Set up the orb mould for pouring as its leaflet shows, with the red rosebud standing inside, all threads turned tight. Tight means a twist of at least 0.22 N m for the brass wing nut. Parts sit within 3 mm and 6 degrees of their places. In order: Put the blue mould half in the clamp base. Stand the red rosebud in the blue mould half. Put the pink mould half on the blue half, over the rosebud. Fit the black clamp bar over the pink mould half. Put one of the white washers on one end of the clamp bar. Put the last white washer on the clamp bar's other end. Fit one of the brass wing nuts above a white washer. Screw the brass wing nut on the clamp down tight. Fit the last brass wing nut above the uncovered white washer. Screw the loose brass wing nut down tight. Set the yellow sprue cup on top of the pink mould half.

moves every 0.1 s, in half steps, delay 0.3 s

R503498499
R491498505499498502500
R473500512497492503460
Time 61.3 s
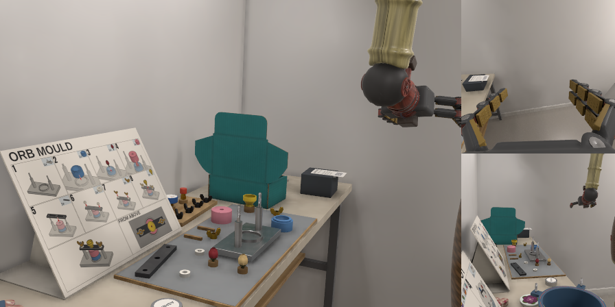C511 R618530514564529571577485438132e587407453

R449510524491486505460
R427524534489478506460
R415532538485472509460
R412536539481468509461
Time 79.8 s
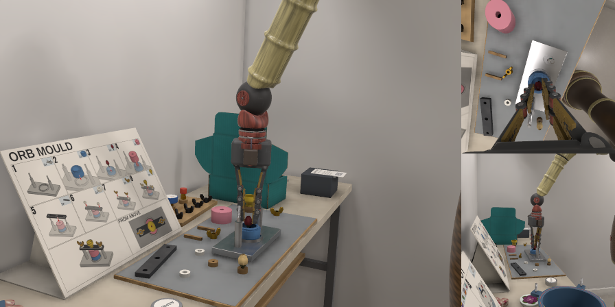C511 R517591517500600499599500489018e561434478

hold
hold
hold
hold
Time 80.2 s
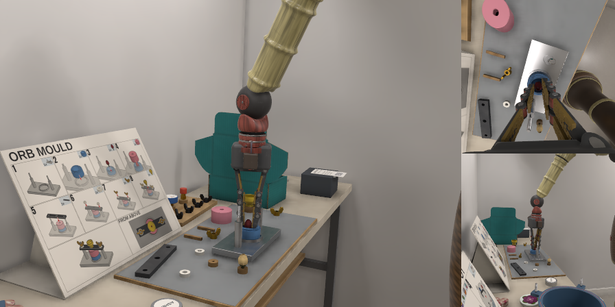C511 R517593517500600499599500489018e561436478

hold
hold
hold
hold
R503496499500500500512
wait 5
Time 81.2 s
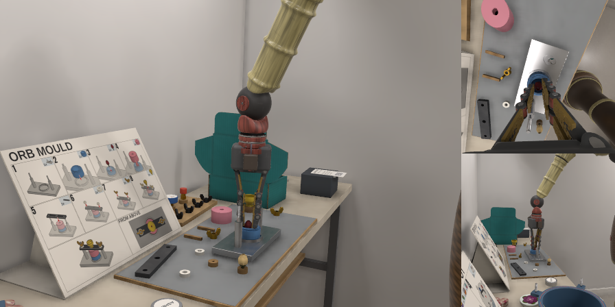C511 R517593517500600499599500489018e561436478

R504492500
R504484500
R503476499
R503478499
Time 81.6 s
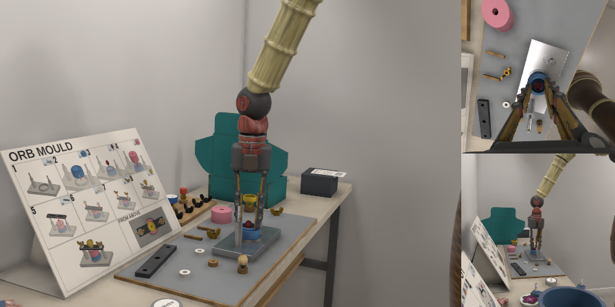C511 R517593517500600499599500489030e561436478

R503482499
hold
hold
hold
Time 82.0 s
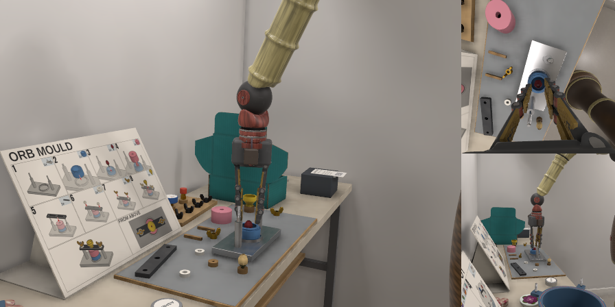C511 R517590517500600500599500489030e562433477

hold
hold
hold
hold
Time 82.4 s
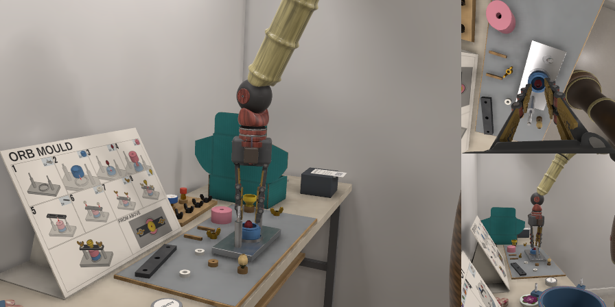C511 R517589517500600499599500489030e562433477

R502476501504498500500
R500452504511492500500
R494426519520486500500
R489418537524480499540
R479432559529478499540
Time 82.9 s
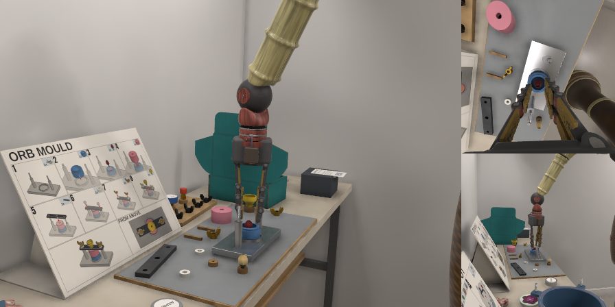C511 R517588517500600500599500490030e562432477

R475458574530476500540
R472484581530476502540
R471498583531476504540
R475512580533476505539
